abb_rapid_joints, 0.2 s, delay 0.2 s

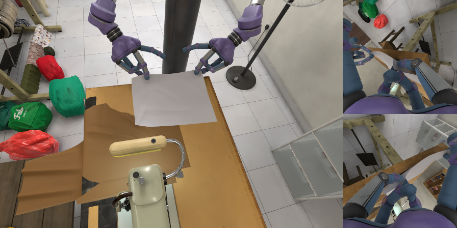R joints -44 8 129 71 -75 -48, 291 -103 781, 33 66 -68, 33 59 74, 0, tips 0 -2 174, 140 0 161, -2 15 180, 26 0 114. L joints -65 13 135 66 -47 -56, 207 132 782, 47 -57 -67, -46 49 -74, 0, tips 0 3 175, 140 0 160, 0 -15 180, 26 0 113. Camera 781 56 1374, -49 -1 -87, -18 98 8
T_ROB_R: MoveAbsJ [-43.6,7.9,129.2,70.9,-75.1,-48.0], vmax, fine, tool0;
T_ROB_R: g_MoveTo 0.0;
T_ROB_R: Set_thumb [0.0,-1.9,173.8];
T_ROB_R: Set_index [139.7,0.0,160.7];
T_ROB_R: Set_middle [-1.7,15.2,180.4];
T_ROB_R: Set_ring [26.2,0.0,113.5];
T_ROB_L: MoveAbsJ [-64.8,13.1,134.7,66.3,-47.0,-55.5], vmax, fine, tool0;
T_ROB_L: g_MoveTo 0.0;
T_ROB_L: Set_thumb [0.0,2.9,174.6];
T_ROB_L: Set_index [140.3,0.0,160.4];
T_ROB_L: Set_middle [-0.1,-15.4,180.4];
T_ROB_L: Set_ring [25.8,0.0,113.3];

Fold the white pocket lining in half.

T_ROB_R: MoveAbsJ [-36.0,7.3,131.8,74.9,-92.7,-29.2], vmax, fine, tool0;
T_ROB_R: Set_thumb [0.0,-0.3,172.6];
T_ROB_R: Set_index [140.0,0.0,160.5];
T_ROB_R: Set_middle [-1.0,12.3,179.1];
T_ROB_R: Set_ring [26.3,0.0,113.2];
T_ROB_L: MoveAbsJ [-61.7,29.8,139.4,66.5,-47.0,-28.3], vmax, fine, tool0;
T_ROB_L: Set_thumb [0.0,0.1,172.8];
T_ROB_L: Set_index [140.4,0.0,160.9];
T_ROB_L: Set_middle [0.0,-12.6,179.1];
T_ROB_L: Set_ring [25.9,0.0,113.0];
